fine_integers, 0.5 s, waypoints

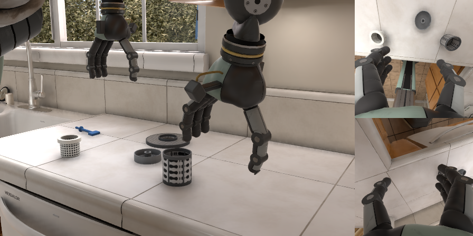R 359 -394 184, 15 27 -95, 1 96 28, 102, tips 0 -62 145, 23 58 147, 0 58 147, -23 58 147. L 492 47 259, 0 1 -100, 16 -99 -1, 102, tips 0 61 146, 23 -58 147, 0 -58 147, -23 -58 147. Base. Camera -108 -717 357, 72 65 -22, 67 -74 0
35892,-39397,18441,461,29659,4213,10208,0,-6166,14534,2303,5812,14672,0,5813,14672,-2303,5813,14672,49225,4730,25853,-31248,-2568,17,10191,0,6148,14551,2303,-5812,14687,0,-5813,14687,-2303,-5813,14687,0,0,0

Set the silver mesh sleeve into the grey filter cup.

38105,-32903,12519,1142,28982,5515,9764,0,-5747,14534,2303,5625,14644,0,5625,14644,-2303,5625,14644,51619,10269,22580,-30151,-8664,51,7660,0,4830,14467,2303,-4416,14686,0,-4417,14686,-2303,-4417,14686,7,17,5
